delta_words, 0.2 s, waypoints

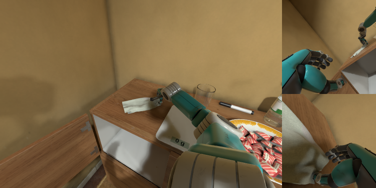R 95 362 507, -2 96 28, -13 -28 95, 36, tips 10 8 82, 14 54 83, 3 54 83, -8 54 80, -18 55 72. L -201 319 36, 34 56 76, -3 81 -59, 34, tips 10 -9 82, 14 -53 83, 2 -53 83, -8 -54 80, -18 -55 72. Head -60 33. Camera 1179, 0 55 84, 100 0 0

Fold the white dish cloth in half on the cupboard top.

R left 1 up 1 away 5 cw 1 open 1t501500500i500500500m500500500r500500500 L right 0 open 1t500500500i500500500m500500500r500500500l500500500
